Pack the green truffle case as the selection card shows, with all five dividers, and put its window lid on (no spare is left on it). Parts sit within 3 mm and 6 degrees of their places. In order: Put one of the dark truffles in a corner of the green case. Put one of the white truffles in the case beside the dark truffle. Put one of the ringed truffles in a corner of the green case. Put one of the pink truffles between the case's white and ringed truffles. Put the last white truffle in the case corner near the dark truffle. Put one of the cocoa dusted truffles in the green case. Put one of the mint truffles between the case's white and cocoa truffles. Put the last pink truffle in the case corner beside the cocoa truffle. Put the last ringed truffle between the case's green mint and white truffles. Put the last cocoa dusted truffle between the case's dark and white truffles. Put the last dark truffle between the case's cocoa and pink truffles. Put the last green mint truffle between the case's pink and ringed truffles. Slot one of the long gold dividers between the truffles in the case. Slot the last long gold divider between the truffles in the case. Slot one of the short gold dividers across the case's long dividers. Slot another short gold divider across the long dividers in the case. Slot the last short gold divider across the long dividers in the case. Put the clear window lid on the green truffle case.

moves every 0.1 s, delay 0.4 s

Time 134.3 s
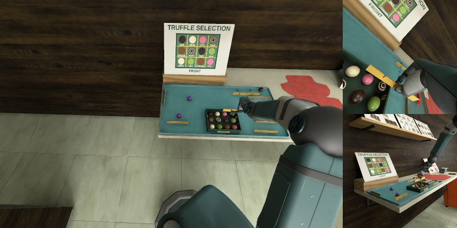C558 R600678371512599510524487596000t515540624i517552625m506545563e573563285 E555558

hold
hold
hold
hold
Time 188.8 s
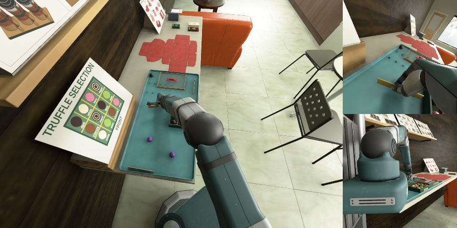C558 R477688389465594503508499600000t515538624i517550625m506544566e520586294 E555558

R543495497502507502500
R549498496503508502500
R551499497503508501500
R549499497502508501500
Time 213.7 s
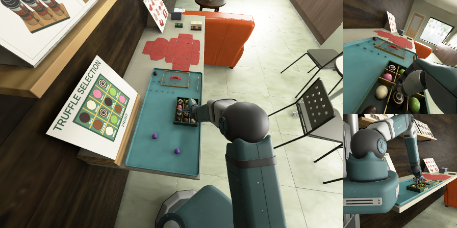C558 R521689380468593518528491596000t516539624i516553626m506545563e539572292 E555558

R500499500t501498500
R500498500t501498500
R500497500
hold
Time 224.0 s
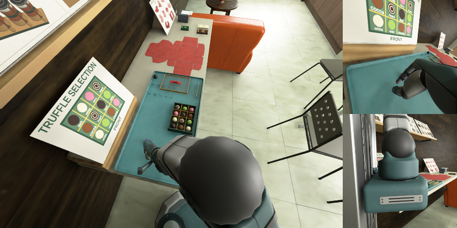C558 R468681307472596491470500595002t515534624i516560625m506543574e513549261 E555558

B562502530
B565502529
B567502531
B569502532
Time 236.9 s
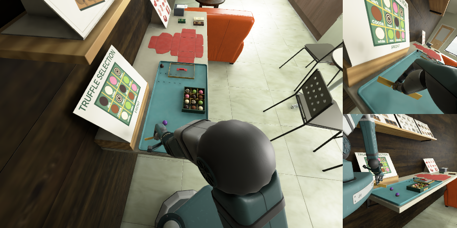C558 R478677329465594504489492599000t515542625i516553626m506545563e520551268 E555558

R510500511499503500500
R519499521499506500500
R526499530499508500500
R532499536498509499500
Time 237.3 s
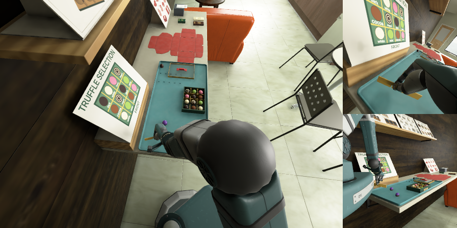C558 R478677329465594504489492599000t515542625i516553626m506545563e520551268 E555558

R535499540498510499500
R536499540499510500500
R537499540499510500500
R537499540498510500500
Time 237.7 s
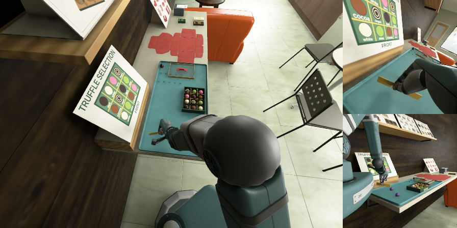C558 R485677338466594505498494600000t515542625i516553626m506545563e524552271 E555558

R537499541498509500500
R537499540499508499500
R537499540499508500500
R537499540498508500500
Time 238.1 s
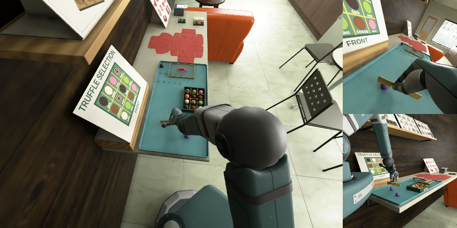C558 R500677355467594507512497599000t515542625i516553626m506545563e530555277 E555558

R537499539498508500500
R535499537499507500500
R531499533499506500500
R523499524500504500500
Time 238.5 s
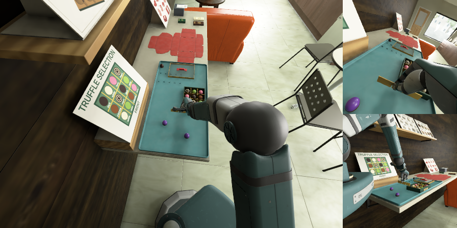C558 R515676373468594509525500597000t515542625i516553626m506545563e537560284 E555558

R515499515500502500500
R508499507
hold
R501500500501500500500
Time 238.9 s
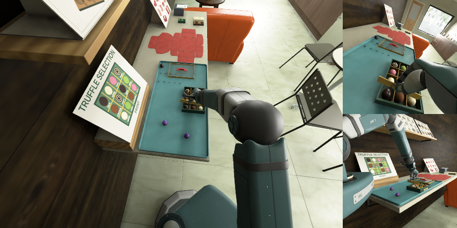C558 R530676389469595509535503593000t515542625i516553626m506545563e543568290 E555558

hold
hold
R500501499502498498500
R500503498504495496500
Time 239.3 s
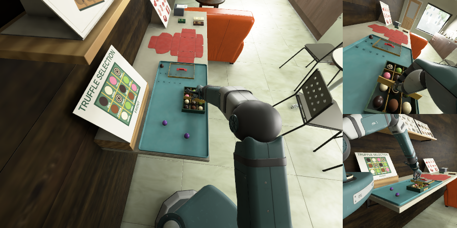C558 R534676393469595509537503593000t515542625i516553626m506545563e545571292 E555558

R500506496505493494500
R500508496507491492500
R499508497506493494500
R499508498503496496500
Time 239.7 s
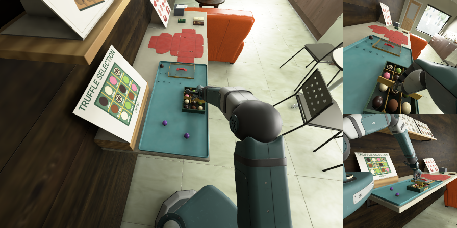C558 R534676393470595510536501593000t515542625i516553626m506545563e545571292 E555558

R500509499501498498500
R500509499
R499506500
hold
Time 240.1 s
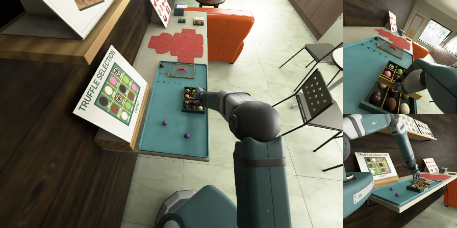C558 R534679392478596515525490596000t515542625i516553626m506545563e545571292 E555558

R499501500501501501500
R500502499502502502500
R500502498502502502500
R501502498502502502500
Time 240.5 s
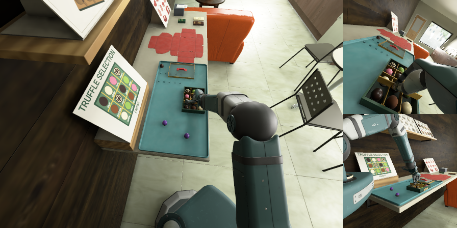C558 R534683391479596516523489597000t515542625i516553626m506545563e544573293 E555558

hold
hold
hold
hold
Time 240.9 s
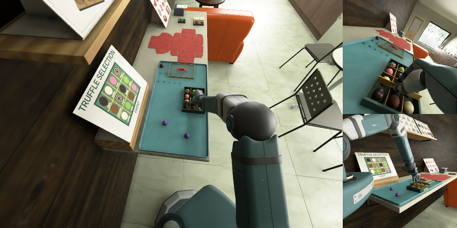C558 R533684391477596518525488596000t515542625i516553626m506545563e544573293 E555558

R500501500
R500504500
R500507500500501501500
R500508500
R500508499500500500500
R500506499
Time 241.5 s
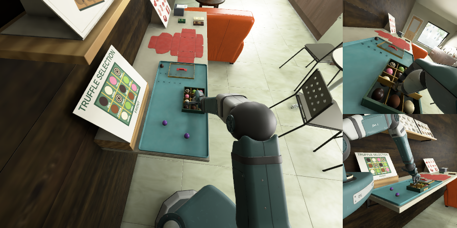C558 R534684391476595519526487596000t515542625i516553626m506545563e544574293 E555558

Rt502510497i502490497
Rt501503499i501497499
Rt500499500i500501500
Rt500497500i499503500
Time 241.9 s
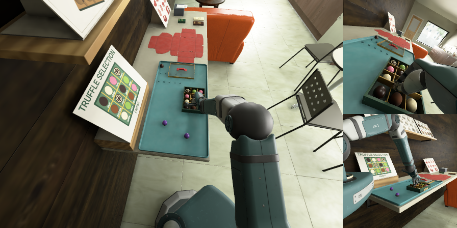C558 R533688391476595519527487595000t515542625i516553626m506545563e544576294 E555558

Rt500496499i498509501
Rt500494499i498510500m500499505
Ri498510499m500500506
Rt500498500i499505499m500499504
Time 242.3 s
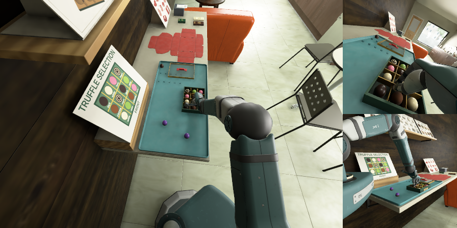C558 R533688391476595519527487595000t515540625i517553626m506545563e544576295 E555558

Ri500500499m500498504
Rt500501500m500499504
Ri500497500m500499503
R500498500m500500502
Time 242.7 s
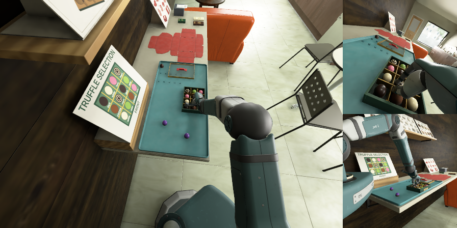C558 R533688391476595520527487595003t515534624i515560626m506544567e544576295 E555558

R500497500i500499500m500501502
hold
hold
hold
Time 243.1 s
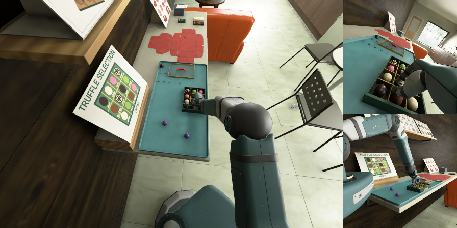C558 R533688391476595520527487595002t515534624i516560625m507542572e544576295 E555558

R500493500
R500486500t500494500i500506500
R500482502500501501500i500507500
R500483506500502502500
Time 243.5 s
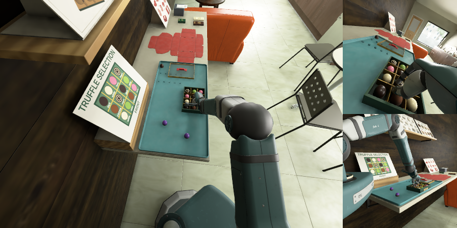C558 R533687391476595520527487595002t515534624i516559625m507543574e544576294 E555558

R500490517500505506500i499503500
R501498527500509509500t500499500
R501502534500511512500
R500502538501513513500
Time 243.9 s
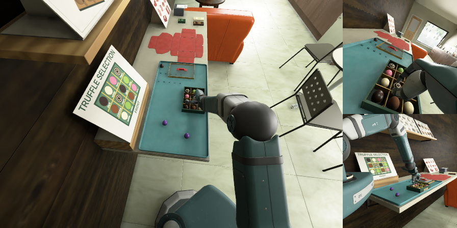C558 R533681392475595520528487595010t515529624i516564625m507543574e544573293 E555558

R501502537501512513500
R501502534501511512500
R501502525501508509500
R501501515501505506500
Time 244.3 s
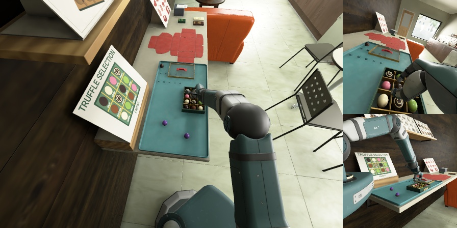C558 R533680404465590524543493590012t515528624i515566625m507543574e545579296 E555558

R501499507
R501500502
hold
hold
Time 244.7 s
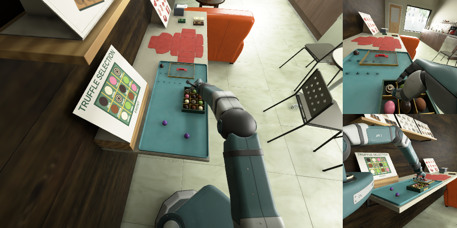C558 R533681417455584530556500583012t515528624i515566625m507543574e545592300 E555558

hold
B505500503
B513500507
B523500512
B531500517
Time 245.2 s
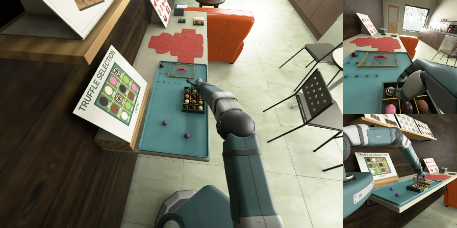C558 R533681419454583531557500582012t515528624i515566625m507543574e545594301 E555558

B539501522
R499500500 B547501527
B554501529
B559502532
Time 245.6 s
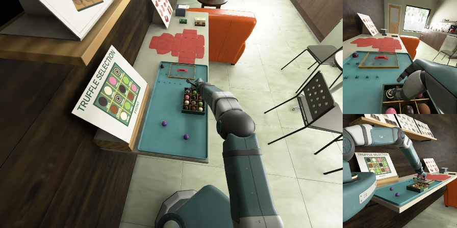C558 R533681419455583532557500582012t515528624i515566625m507543574e546594301 E555558

B563502536
B566502536
B568502537
B568503538
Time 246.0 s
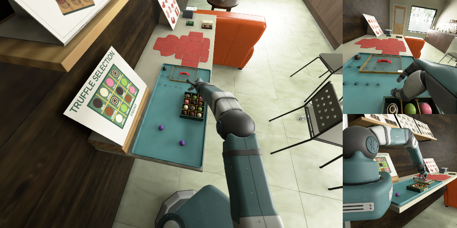C558 R533681419454583531557500582012t515528624i515566625m507543574e545594301 E555558

B567503538
B565502535
B562502533
B557502532
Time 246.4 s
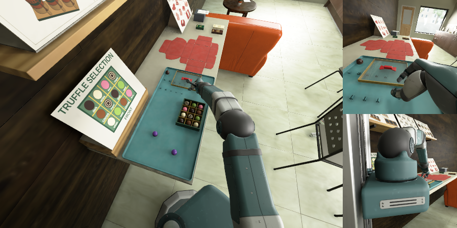C558 R533681419454583531557500582012t515528624i515566625m507543574e545594301 E555558

B552502529
B545501524
B537501519
B528501515
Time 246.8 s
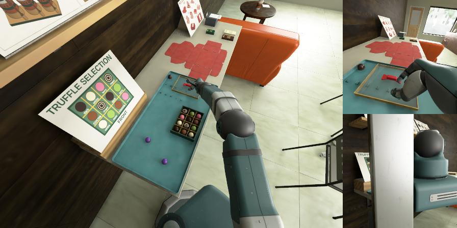C558 R532681419454583531557500582012t515528624i515566625m507543574e545594301 E555558

R500499499 B520501511
B511500505
hold
hold
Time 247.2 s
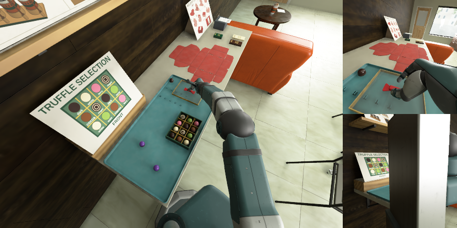C558 R532681419454583531557500582012t515528624i515566625m507543574e545594301 E555558

R499499500500500500500
hold
R501500500
hold
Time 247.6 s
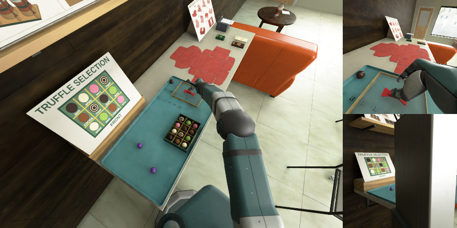C558 R533681419454583531557500582012t515528624i515566625m507543574e545594301 E555558

hold
hold
hold
R500503499
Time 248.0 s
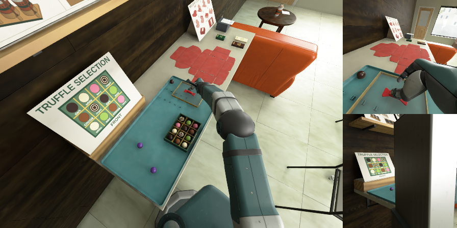C558 R533681419454583531557500582012t515528624i515566625m507543574e545594301 E555558

R500507498
R500513497
R500518497
R500518498
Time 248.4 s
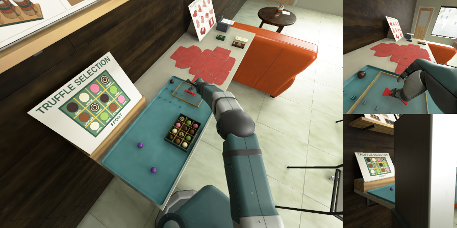C558 R533681419454583531557500582012t515528624i515566625m507543574e545594301 E555558

R500513499t500505500i500495500
R500509500
R500506500i501495500
R500504500t500504500i501494500
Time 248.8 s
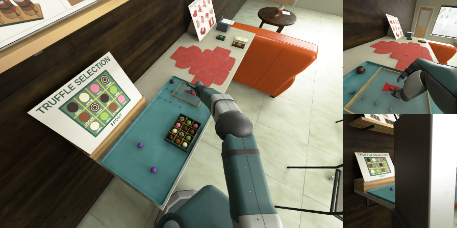C558 R533687418454583531557500582012t515528624i515566625m507543574e545597302 E555558

Rt500504500i501495500
Rt500502500i500499500
Rt500505498i501494497
R500500500t501511496i502488495m500500497
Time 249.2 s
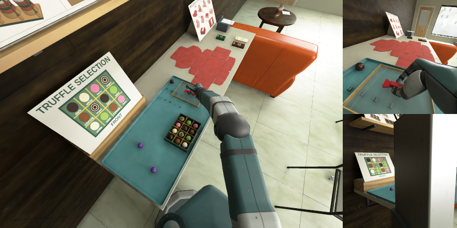C558 R533691418454583531557500582005t515533624i516561626m507543574e545600302 E555558

R500495500t501515495i503484494
R500486500t500509497i501489497m500500497
R500475499t500505498i500494498m500500497
R499469497m500500497
R493474491500499500500t501508498i501492498m500500497
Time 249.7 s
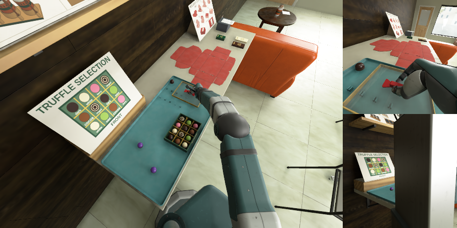C558 R533691418454583531557500582002t516534624i516559625m507544572e545600302 E555558

R485484482499497499500t501510497i501491497m500500497
R476492471499495499500t501511497i502489497m500500497
R469496463499494499500t501513496i502488495m500500497
R466497459499493499500t502514496i503486495m500500497
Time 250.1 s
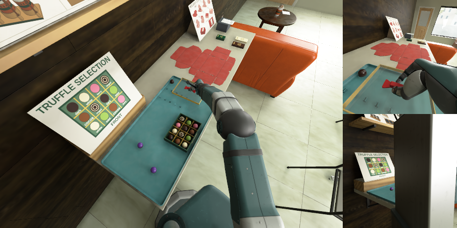C558 R532680417454583532557500582003t515533624i516558625m507544569e545593301 E555558

R465498458499492498500t502515495
R463498457498492498500i502486495m500501498
R463498457498492499500
R463498458499492499500
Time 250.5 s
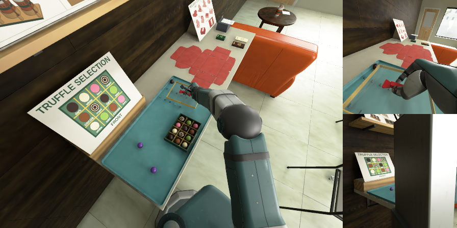C558 R521677403453584527550500586002t515534624i516558625m507544565e541580296 E555558

R463499458499491499500
R463499458499491498500
R463498457498491498500
R463498457498490499500
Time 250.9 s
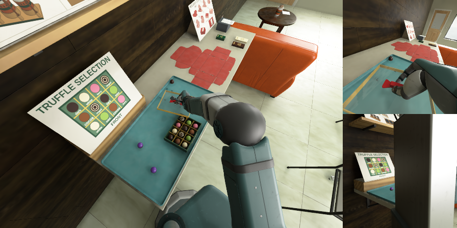C558 R506676385452585521540500592002t515535624i516558625m507545563e535569289 E555558

R463498458499490499500
R464498460499490499500
R468498464499491499500
R476499473499493499500
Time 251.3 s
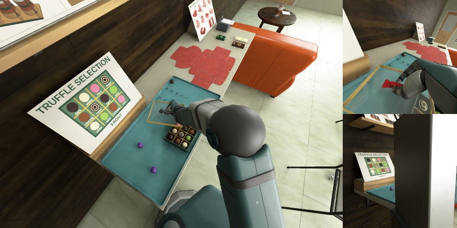C558 R491676366452587513527501596002t515535624i516558625m507545563e528561282 E555558

R484499483500496500500
R491499491500498500500
hold
hold
